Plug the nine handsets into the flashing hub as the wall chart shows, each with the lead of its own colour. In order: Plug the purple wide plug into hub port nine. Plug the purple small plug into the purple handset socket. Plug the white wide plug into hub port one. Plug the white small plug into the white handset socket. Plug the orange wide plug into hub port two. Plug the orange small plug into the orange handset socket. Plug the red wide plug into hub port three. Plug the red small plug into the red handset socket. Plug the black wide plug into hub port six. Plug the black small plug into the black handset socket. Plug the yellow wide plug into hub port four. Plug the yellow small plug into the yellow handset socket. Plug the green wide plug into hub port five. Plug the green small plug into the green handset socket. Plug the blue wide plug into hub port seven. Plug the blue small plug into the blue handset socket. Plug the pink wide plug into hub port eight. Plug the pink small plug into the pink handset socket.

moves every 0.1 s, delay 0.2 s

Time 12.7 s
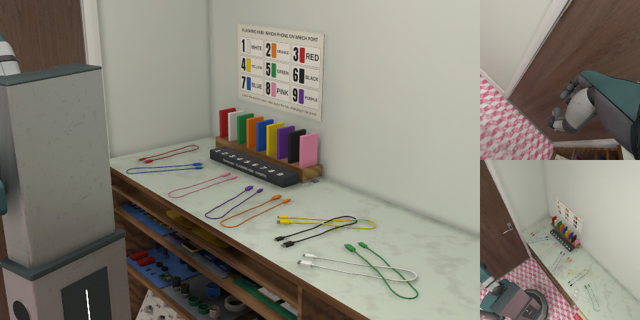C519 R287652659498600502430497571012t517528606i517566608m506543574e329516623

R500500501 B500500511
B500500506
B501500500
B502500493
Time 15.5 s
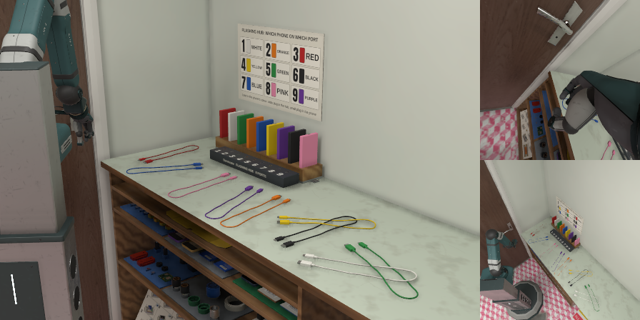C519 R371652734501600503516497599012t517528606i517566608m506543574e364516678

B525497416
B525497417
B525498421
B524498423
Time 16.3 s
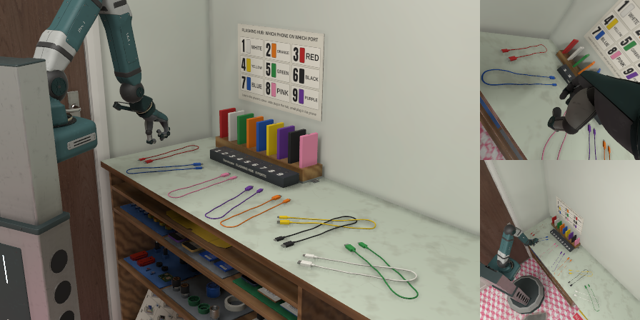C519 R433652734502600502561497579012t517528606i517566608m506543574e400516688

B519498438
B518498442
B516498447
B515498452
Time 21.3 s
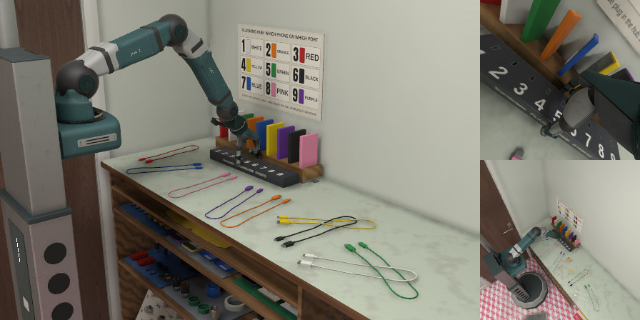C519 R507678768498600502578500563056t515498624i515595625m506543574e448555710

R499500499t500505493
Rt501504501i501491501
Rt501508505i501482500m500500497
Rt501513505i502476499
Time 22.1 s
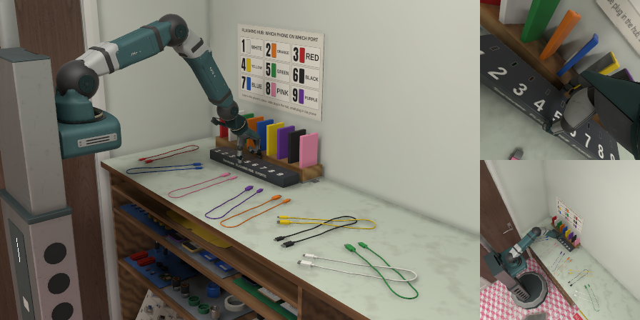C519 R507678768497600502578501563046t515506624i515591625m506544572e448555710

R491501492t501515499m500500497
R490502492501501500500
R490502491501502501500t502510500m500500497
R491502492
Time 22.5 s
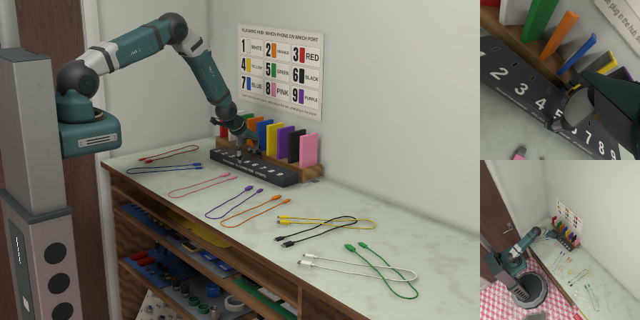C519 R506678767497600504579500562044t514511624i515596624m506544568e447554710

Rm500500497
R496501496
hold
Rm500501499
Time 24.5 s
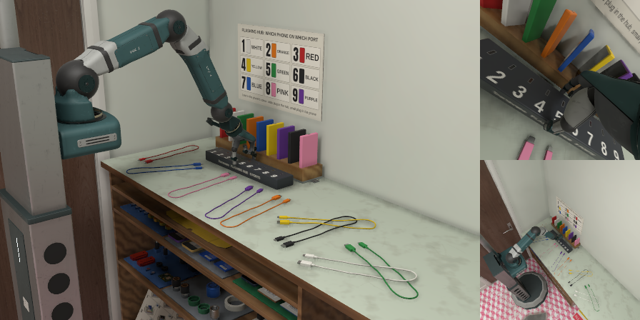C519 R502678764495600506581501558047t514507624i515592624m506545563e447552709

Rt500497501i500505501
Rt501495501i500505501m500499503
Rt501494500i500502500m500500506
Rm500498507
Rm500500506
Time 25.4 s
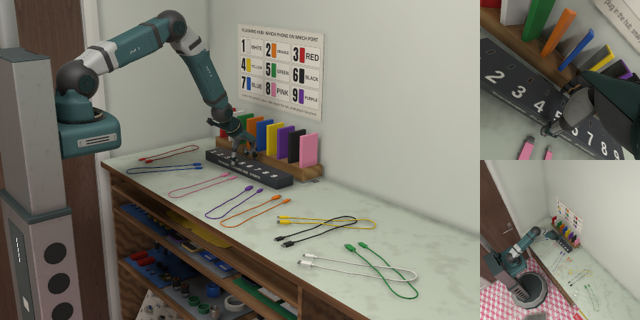C519 R502677764495600506581500558057t515498624i515597625m506543572e446550709

R502491470504509501500t500512488i500486485
R502497461506514502500t500511484i501489486
R502501456507516502500t501511488i501490492
R502503455507516502500t501513493i501490497
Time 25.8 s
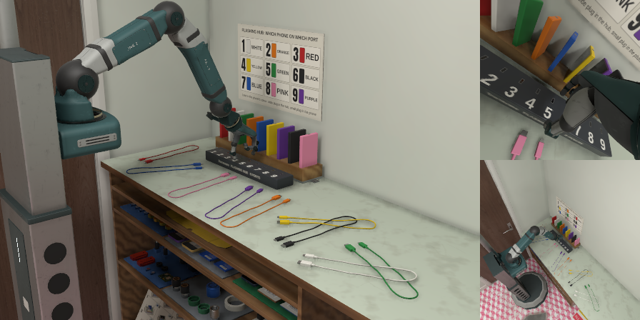C519 R503671757495599510585499552039t515509619i515582616m506543574e446545705

R503503455507516502500t501510497i501494499
R503503455507516501500t501504499i501494499
R503504455507516501500
R503506455506516501500t500499500
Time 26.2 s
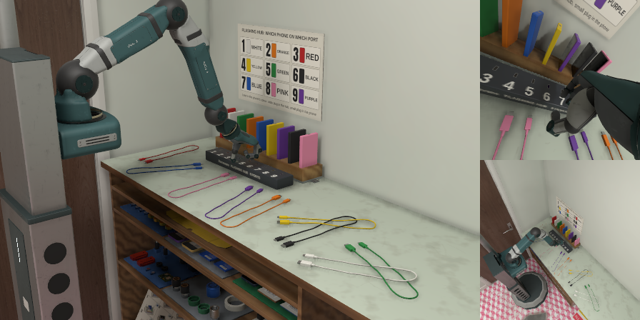C519 R504672737497597523596497527018t517523607i517570608m506543574e451541695

R503509457506515501500t499500500
R502512459506515500500t500503500
R502514464506513500500t500500499
R502514470505511500500t500502499i500497499m500500499
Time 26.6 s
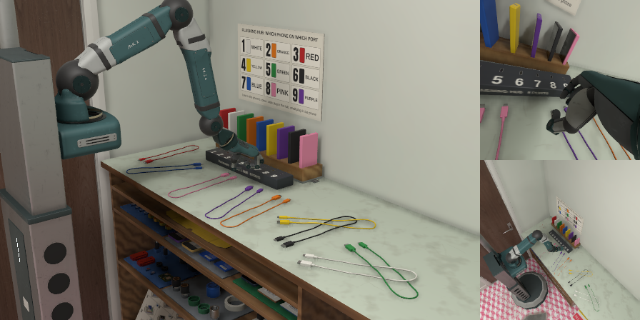C519 R505675719502594533600497504017t517523607i517567607m506543574e456543687

R501510480503507500500t501502500i500499500m500501500
R501504490501503500500t500502500i500498500m500500499
Ri500501501m500500501
R500500499t500501500
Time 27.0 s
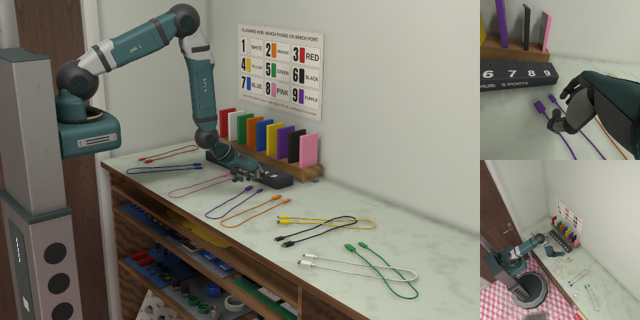C519 R506680709507592538599497490014t517526606i517566607m506544574e460546683

Ri500501500
R500504506500499500500t500499500i500501500
R501511516500497500500t500499500
R501516522500496500500
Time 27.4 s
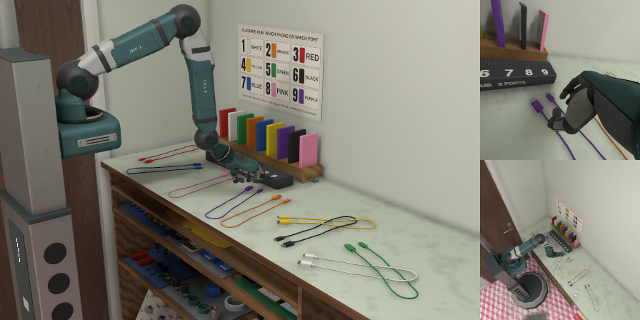C519 R506680709507592538599497489013t517527606i517567608m506543575e460546683

R501516521500496500500
R500514515500497500500
R500512508500498500500
R500510504
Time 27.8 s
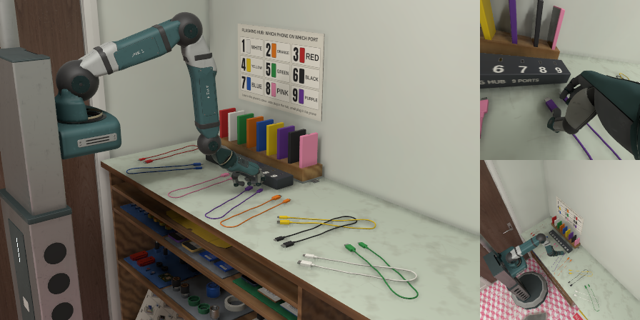C519 R506686717505592539600497495014t517526606i517567608m506543575e461552688

R500509501
R500507500
hold
Rt501505500i500496500
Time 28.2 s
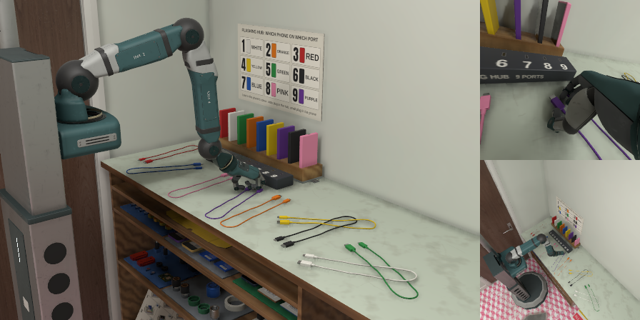C519 R506690718505592539600496496014t517526606i518567607m506543575e461557690

hold
Ri500496501
Rt500503500i500496501
hold
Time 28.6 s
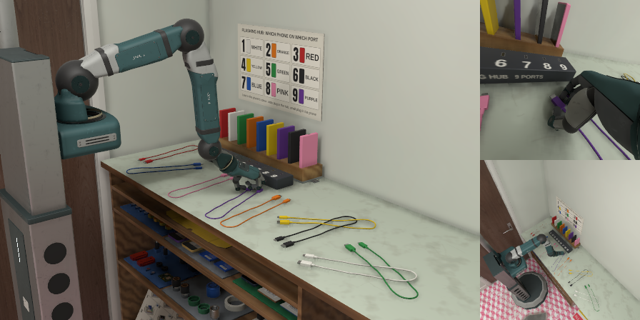C519 R507690718506592539600495496009t518530606i518564607m506543575e462557690

Rt499498500i499501500
Rt500499499i500499499m500500498
Rt500501499m500500497
Ri499498500
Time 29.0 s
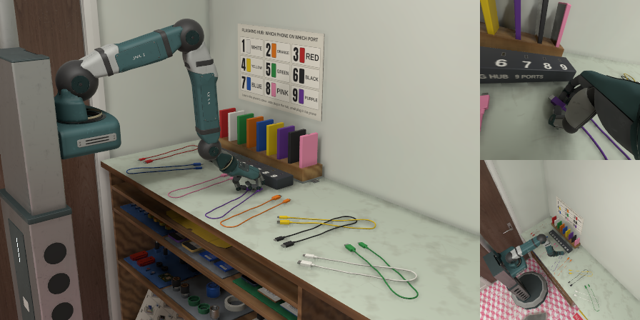C519 R506690718506592539600495497007t518530606i519562607m506543574e462557690

Rm500500497
Rt500502499i500498500m500500497
Ri500498500m500500497
Rt499502500i500497500m500500497
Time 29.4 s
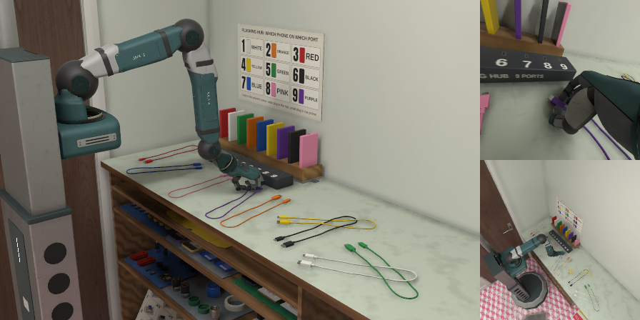C519 R506690718506592539600495497005t518532605i518561606m506544571e462557690

Rt499501501m500500497
hold
R500502501m500500497
R500500501
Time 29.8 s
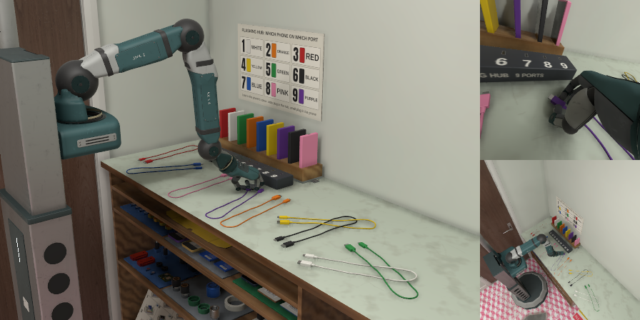C519 R506690718505592539600497496004t518533605i518561607m506544567e462557690

R500498501
R500497500t500502500i501495498m500501499
R500496499t500501500i501496499m500501500
Rt499501500m500500501
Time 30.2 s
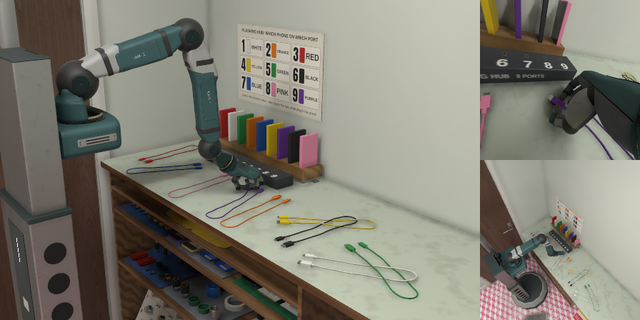C519 R506689719504592539600497496004t518533606i518560608m506544565e461556690

Ri500497499m500500502
Rm500500503
Rm500500502
R500494500499499499500
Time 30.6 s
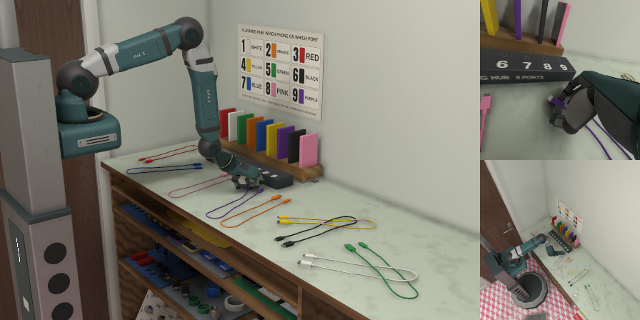C519 R506689718504592539600497496005t517532607i518560608m506544566e461556690

R500482498497497499500i501497498
R499479496493494499500
R499486494490490498500
R499494493488488498500
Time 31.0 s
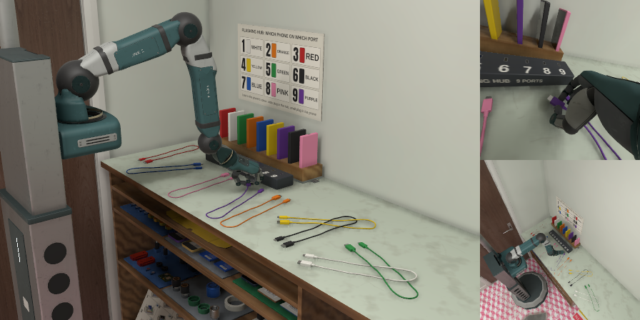C519 R506683717504594534600496501005t517532607i518560608m506544567e459550689

R499498492487487498500
R499499492487487498500
R499500492488487498500
R499504493488487499500
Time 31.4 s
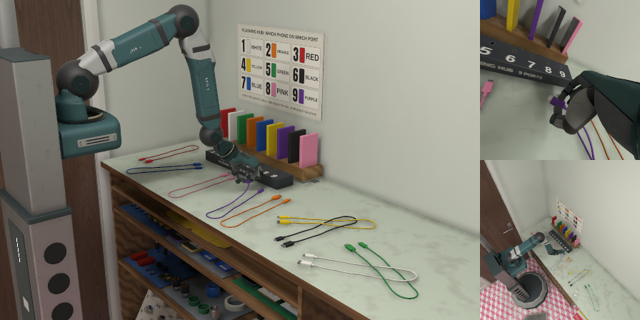C519 R505682714503598519598494518005t517532607i519560608m506544567e458547687

R499509495489488499500
R496512502492489499500
R491512513496492499500
R489509520499494500500
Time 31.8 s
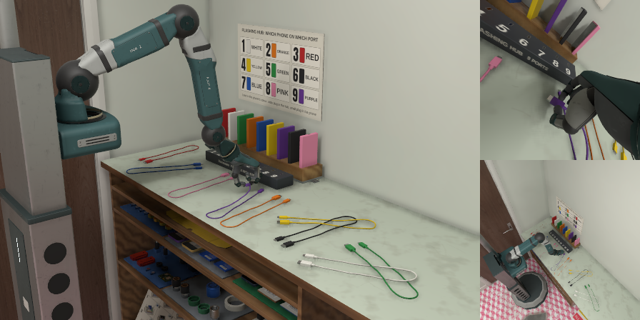C519 R505684711503600503593496537005t517532607i519560608m506544567e459547687

R489507522500495500500
R491506518500496500500
R493507512
R496507507500499500500i500498499
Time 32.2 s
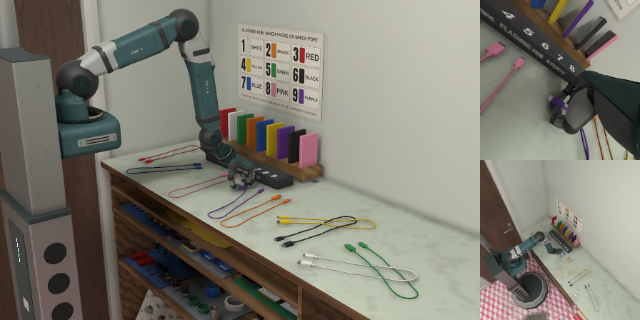C519 R500688719503600501589497546005t517532607i519560608m506544567e458550692

Rt501500500i500500501
Rt500497500i500503500
R500501500500500500500t500495500i500505500
Rt500495501
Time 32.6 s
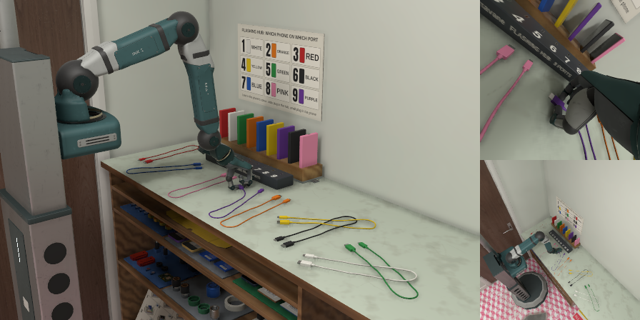C519 R499690721503600502588497547005t517532606i518561608m506544567e458552694

hold
hold
Rt500498501
Rt500497501
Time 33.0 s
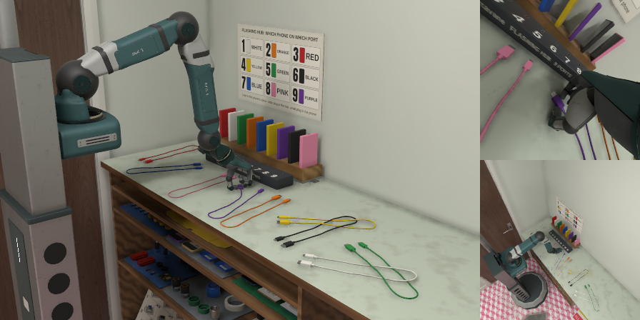C519 R499690721503600501588497547011t517529606i518565607m506544567e458552694

hold
hold
hold
R499491500
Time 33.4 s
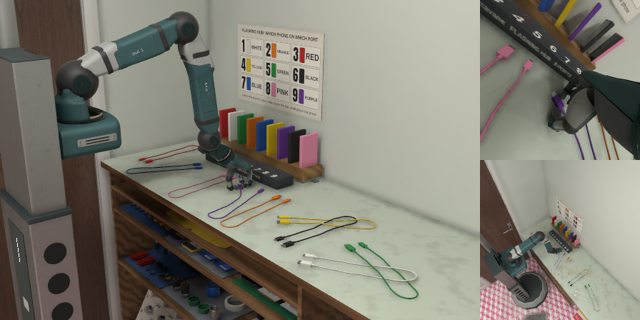C519 R499690721503600501588497547012t517527606i518565607m506544567e458552694

R499480500t500499500i499500500m500500507
R500470500499499500500t500503499i499498499m500499506
R500467500498497500500t501505498i500496499m500500502
R500476501494493501500t500501500i500499500m500500502
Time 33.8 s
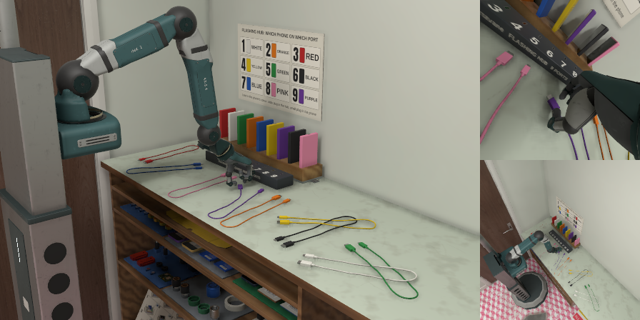C519 R499684721503600501588497548013t517526607i518565607m506544571e456548694

R500487502490489502500t501500501i500501501
R500494502488486502500t500499501
R500497502489486502500
R500498502489486502500
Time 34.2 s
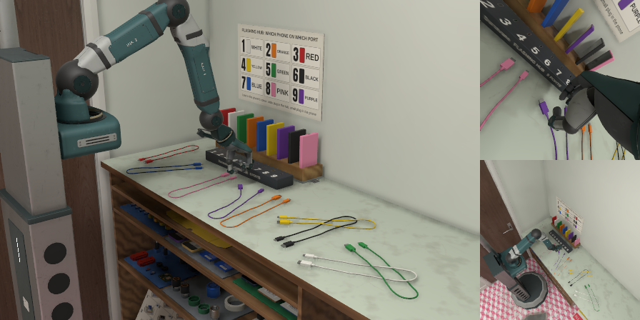C519 R499676721502600491581504558010t518529607i518564608m506543574e451539692

R500499502489485503500
R500500503489485503500
R500500502490485503500
R499500502490485503500
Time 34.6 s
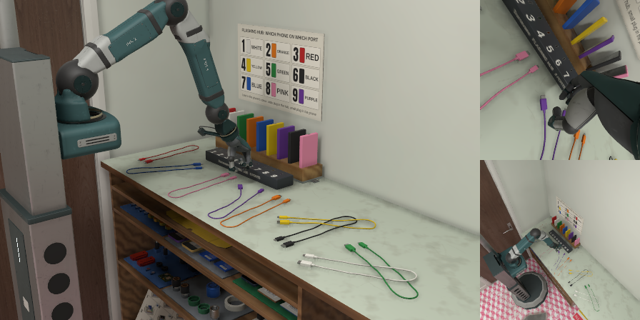C519 R499675721502597475566517573010t517529607i518565608m506543574e450538693

R499500502491484503500
R500500502491484503500
R499500502492484503500
R499500502492484503500
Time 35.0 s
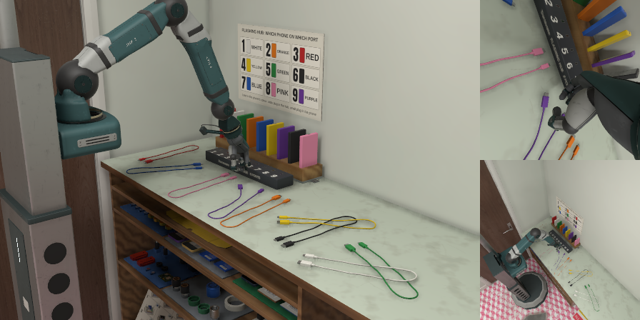C519 R499675721506592461544532584010t517529607i518565608m506543574e450539694

R499500502492484504500
R499501502492484504500
R500501502493484504500
R500500502493484504500
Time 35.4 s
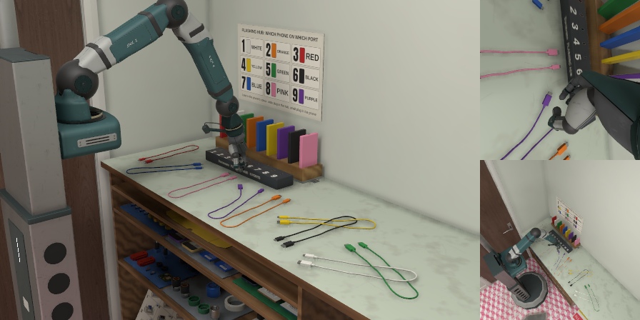C519 R499675722512588453524543587010t517529607i518565608m506543574e450540696

R499500502493484504500
R499500502494484504500
R499500501494484505500
R499500501494484505500
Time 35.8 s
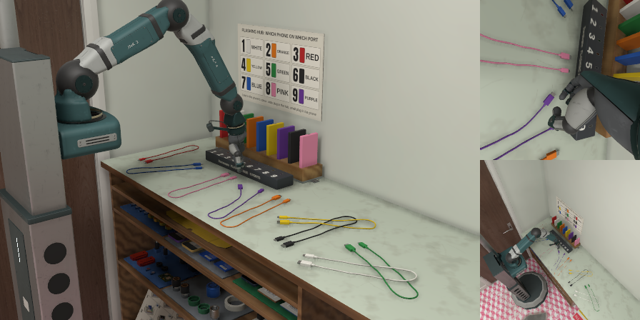C519 R499675723519584448500553585010t517529607i518565608m506543574e450542698

R499500502495483505500
R499500502495483505500
R499500501495484506500
R500500501495484506500
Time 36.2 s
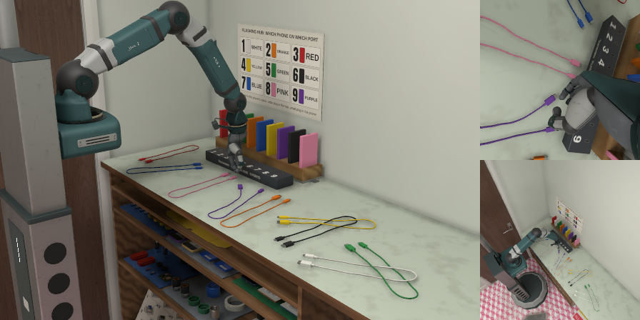C519 R498675723526581447476559577010t517529607i518565608m506543574e451545699

R499501501496483506500
R499501501496483506500
R499500502497483507500
R499500501497484507500
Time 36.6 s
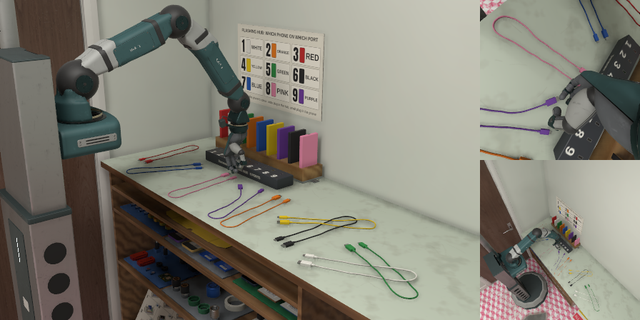C519 R498675724533580449450560562010t517529607i518565608m506543574e451549701

R499500501497484507500
R499500501498484507500
R499500501498484508500
R499500501498484508500
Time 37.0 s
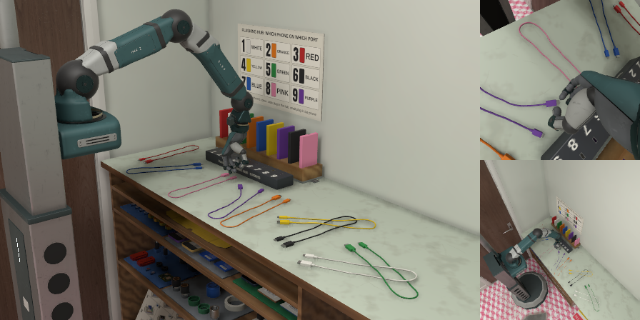C519 R498675724536581454432557547010t517529607i518565608m506543574e452551703

R499500502499484508500
R499500501499484509500
R499500501499484509500
R499500501500484509500
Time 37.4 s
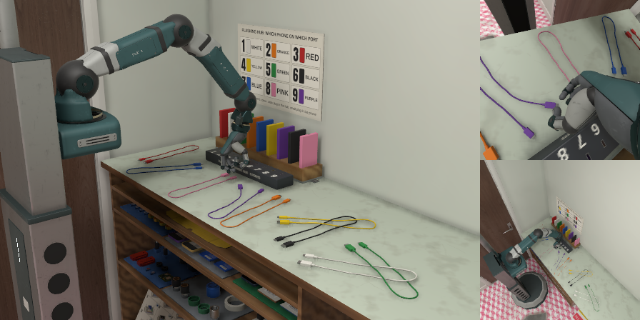C519 R498675725537584461417549527010t517529607i518565608m506543574e453555704

R498500501500484509500
R499500502500485509500
R499500502500485510500
R499500501501485510500
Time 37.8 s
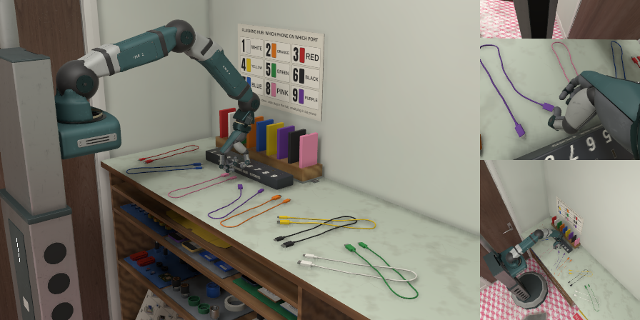C519 R497675726532590470406535503010t517529607i518565608m506543574e454560705

R499500501501485510500
R499500501502485511500
R499500501502486511500
R499500501502486511500
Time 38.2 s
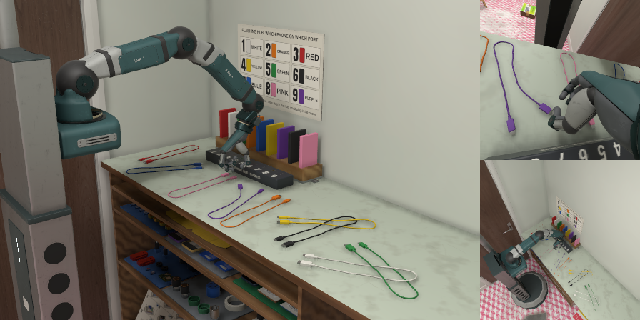C519 R497675727525594477404522484010t517529607i518565608m506543574e455564706

R499500501503486511500
R499501501503487512500
R499504501503488512500
R500510501503490509500
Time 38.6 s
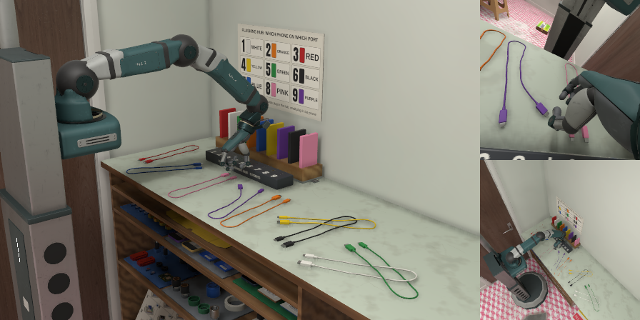C519 R496675727513598485407507464010t517529607i518565608m506543574e456570706

R500514501502493506500
R499511501501497503500
R499504500500499501500
R500500500
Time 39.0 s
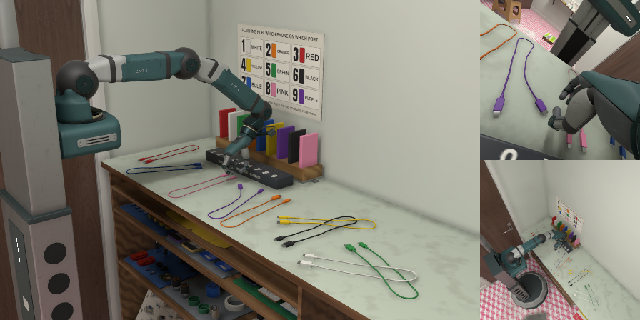C519 R495680728502599489412496453010t517529607i518565608m506543574e457580706

hold
hold
R503507495497506498500i500501500
R505513489493511497500
R505516487491513497500
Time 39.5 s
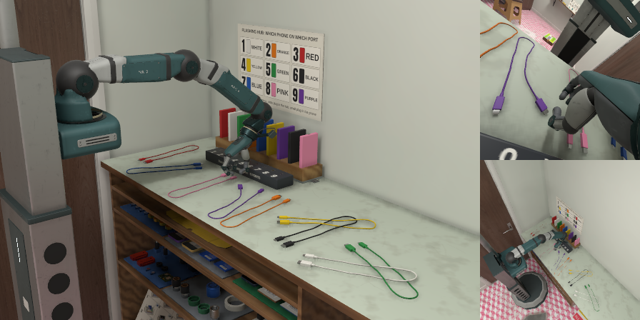C519 R495680728501599489412496452010t517529607i518565608m506543574e457581706

R505516489492512497500
R503514492495508497500
R501512496497504498500
R501510499499502499500
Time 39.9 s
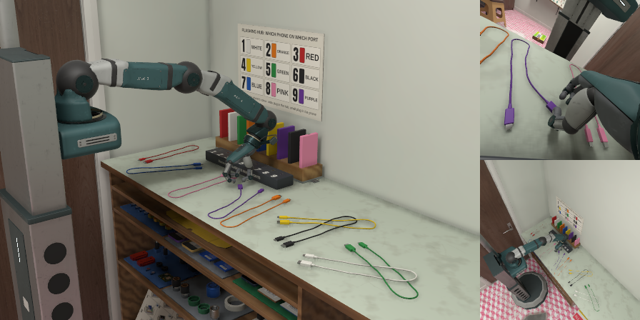C519 R498687722503597477405496470011t517529607i518565608m506543574e458593703

R500509500
hold
hold
Rt500504501i500495500
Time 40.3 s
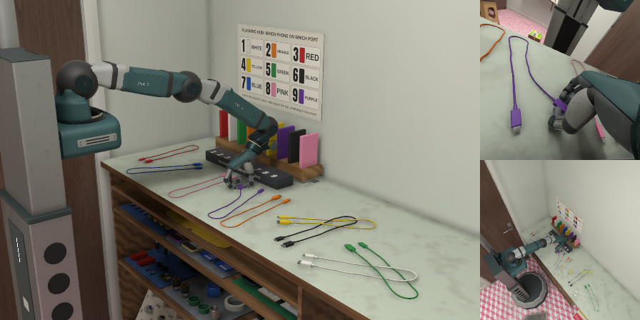C519 R498690721504597475404497473010t518529606i518565608m506543574e458597703

hold
R499503499i500495500
Ri501495500
Rt499499500i500499499
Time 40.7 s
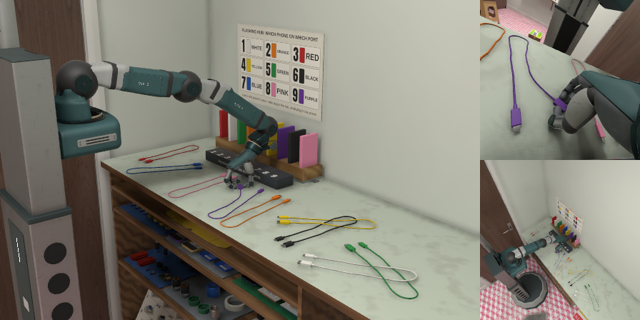C519 R498690721504597476404497473007t518531606i518562608m506543574e458597703

Rt500501499i501497498m500500498
R499503499502497502500m500500497
R499502499505493503500t500503500i500497499m500500497
R498501499508490504500m500500497
